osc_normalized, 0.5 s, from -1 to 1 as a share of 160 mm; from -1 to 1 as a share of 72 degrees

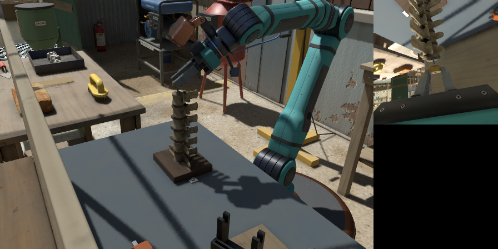R 478 45 280, 76 -19 -63, 25 97 0, 27. Camera 794 828 579, -36 -81 -46, -91 40 0

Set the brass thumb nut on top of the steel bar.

[-0.002, 0.002, -0.059, 0.001, 0.003, 0.000, 0.67]
